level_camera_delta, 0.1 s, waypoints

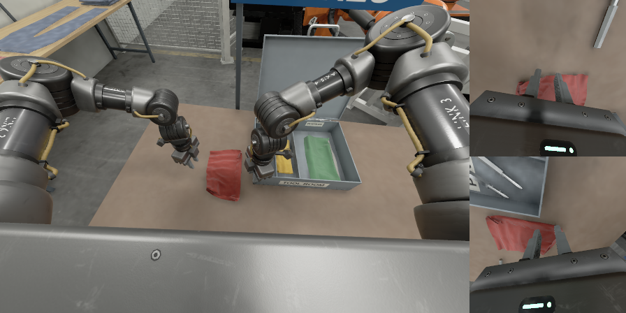R 70 540 255, -8 100 -2, 34 1 -94, 27. L -176 593 340, 8 100 -3, 36 0 93, 27. Base. Head 2 58. Camera 1493, 0 85 53, 100 0 0

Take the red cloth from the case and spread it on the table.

R475521482499520503500 L519505468499501499500 B500500500 E501500
